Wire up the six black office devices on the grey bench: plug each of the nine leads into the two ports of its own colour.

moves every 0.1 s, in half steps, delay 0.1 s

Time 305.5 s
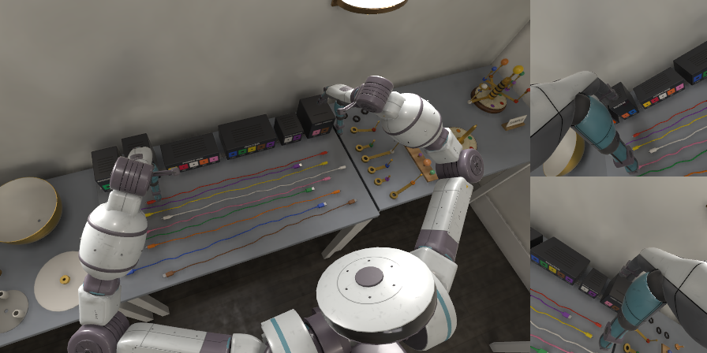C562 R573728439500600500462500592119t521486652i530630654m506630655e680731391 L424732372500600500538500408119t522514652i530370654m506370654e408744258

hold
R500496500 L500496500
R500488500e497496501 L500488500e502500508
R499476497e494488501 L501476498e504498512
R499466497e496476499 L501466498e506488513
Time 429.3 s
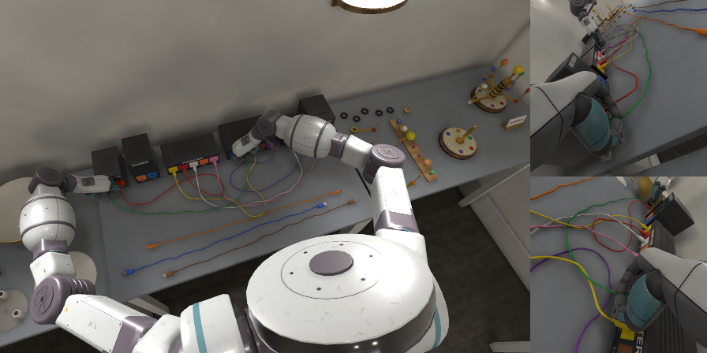C562 R497808439505599514404509472000t525548632i528569635m509554586e612727387 L362809390505599515409511461000t524453632i527431634m509446586e383734280

Rt499492501i498508501m500500505 Lt500508501m500500503
Rt499497500i499503500 Lt500503500m500500502
Ri499500500m500501501
Rt500501500i500499500 Lt500499500m500500501
hold
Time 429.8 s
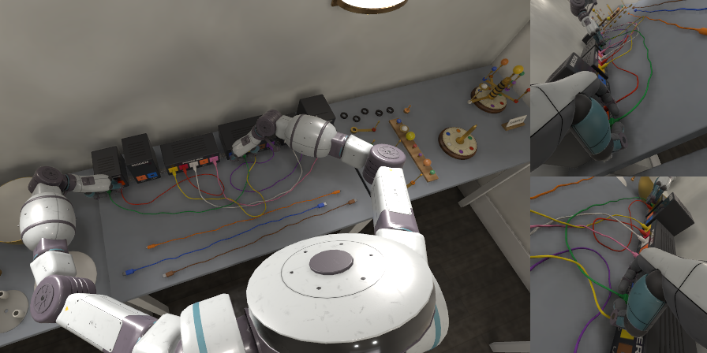C562 R497808439505599515404509472006t524539633i526577635m509554593e612727387 L362809390505599515409511461006t524461633i527423636m508446593e383734281

R501496498 L501496496500498500500
R505482487500504500500 L505482487500496500500
R513468475500508500500 L511470474500492500500
R526468463499520502500 L522468461500482500500
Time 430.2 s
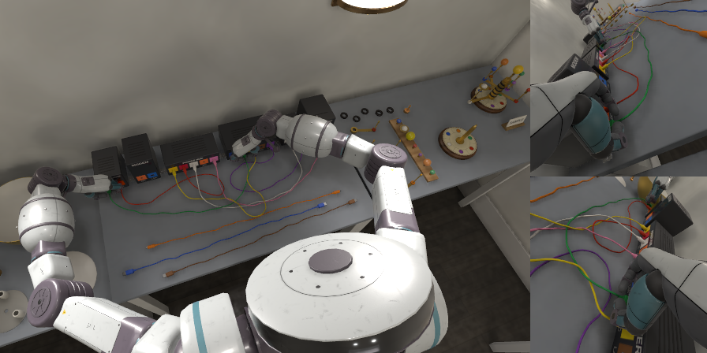C562 R497806437506599514404509474005t524540633i526577635m508554593e613727387 L362807389505599515409511459005t524460633i527423636m509446593e382734278

R543478456499530502500 L534478453497470501500
R562490456499536502500 L540488453496464501500
R576492465499538502500 L541492457496462501500
R586498473499540502500e592480463 L541498462496462499500
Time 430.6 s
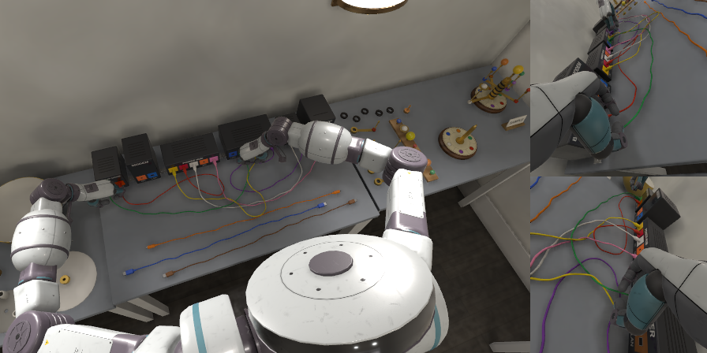C562 R507802429508599513400508495005t524540633i526577635m508554593e627724383 L369803380500599513420508441005t524460633i527423636m509446593e377732258

R589502476499540502500 L539502463496460499500
R592502475500540500500 L539502463496460501500e483460428
R592502475498540499500 L537502460496460501500e483452435
R593500476499540502500 L539500463497462501500
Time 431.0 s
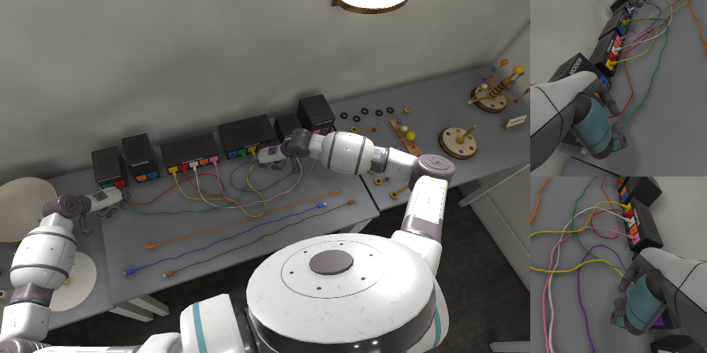C562 R526802424511599510403508524005t524540633i526577635m508554593e646721375 L377803372496600509440505420005t524460633i527423636m509446593e373726242

R593500478499540502500 L539500463497462501500
R593504476500540500500 L539504463496460501500
R591502477500540500500 L537502462496460501500
R592502475500540500500 L539502463496460501500
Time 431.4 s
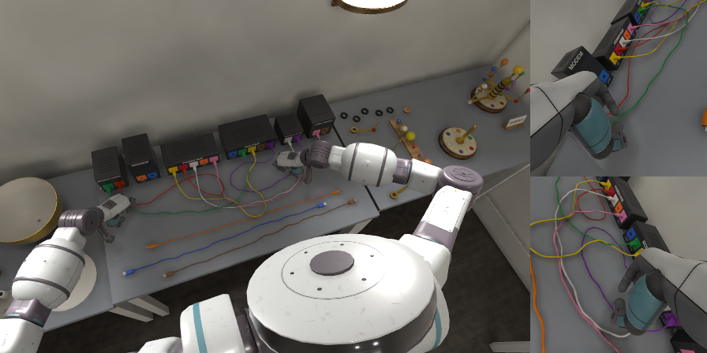C562 R545802419512599507414507550005t524540633i526577635m508554593e662717363 L384803364493600505464502407005t524460633i527423636m509446593e371717232

R592500475500540500500 L539500463496460501500
R593502476500540500500 L538500465496460501500
R593502476498540499500 L538502465495460502500
R593502476498540499500 L535502466495460502500
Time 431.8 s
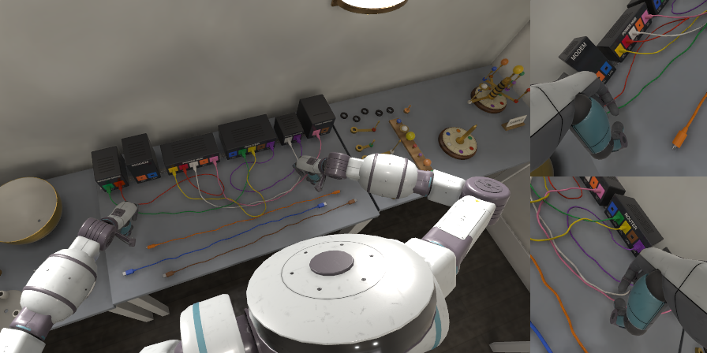C562 R565802413513599503432507573005t524540633i526577635m508554593e675712351 L392803356492600500492499400005t524460633i527423636m509446593e370713225

R593502478500540500500 L535500466495460502500
R593506476500540500500 L539504461495460502500
R589510476500538500500 L543510458495462502500
R579516479500534500500 L543516456495466502500
